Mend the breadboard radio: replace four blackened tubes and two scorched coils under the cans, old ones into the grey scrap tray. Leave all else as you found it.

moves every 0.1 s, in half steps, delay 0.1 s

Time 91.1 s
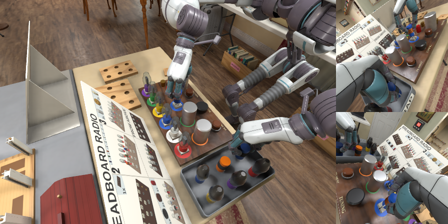C550 R513613366500600499453500412021t521536653i530578655m506576654e508567505 L565619310500600500600500493021t522466653i530424655m506424655e704569299

R499510502 L500506500
R500508502 L500506500
R502508500 L500504500
R500510500 L500502500
R500512500
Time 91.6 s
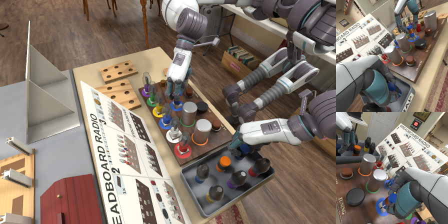C550 R513615366502600497450498413021t521536653i530578655m506576654e508569506 L565621310500600500600500493021t522466653i530424655m506424655e704569299

R500510500
R500508500
R500508500
R500510500
R500512500
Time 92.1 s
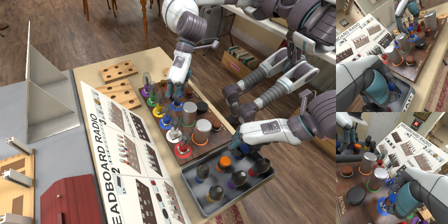C550 R513617366501600497450498413021t521536653i530578655m506576654e508571506 L565621310500600500600500493021t522466653i530424655m506424655e704569299

R500514502
R500500500
hold
hold
hold
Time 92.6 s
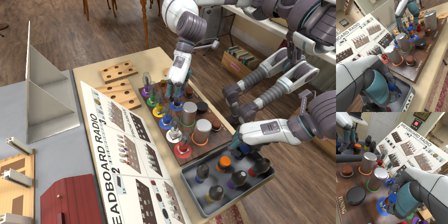C550 R513617366502600497450498413021t521536653i530578655m506576654e508571506 L565621310500600500600500493021t522466653i530424655m506424655e704569299

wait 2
L500502500
L500504500
L500506500
R500500500 L500500500
Rt505524493i499481494m501493498
hold
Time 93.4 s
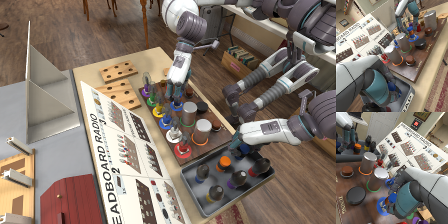C550 R513617366502600497450498413021t521536653i530578655m506576654e508571506 L565621310500600500600500493021t522466653i530424655m506424655e704569299

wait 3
Rt503520494i498485495m500495498 Lt503479494i500515495m500506498
R500502500t501508498i499494498m500498499 L500502500t501492498i500506498m500502499
Rt500499500i501500500m500501500 Lt500501500i499500500m500499500
Ri501501500 Li499499500
R500504500t500499500m500501500 Lm500499500
Ri500501500m500501500 Lt501500500i500499500m500499500
